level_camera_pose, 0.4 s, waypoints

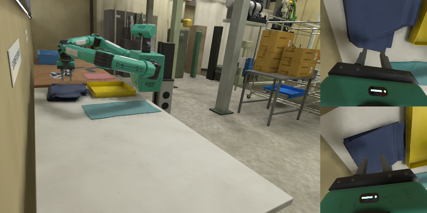R -700 347 1672, 1 100 -5, 94 1 35, 39. L -624 355 1478, -2 100 4, 94 1 35, 40. Base. Camera 513, 3 32 95, 100 -9 0
R325587668501600495594501535039 L344589620498600504594501535040 B500500500

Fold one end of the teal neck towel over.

R329586669501600495594500534039 L348588619499600504594500534041
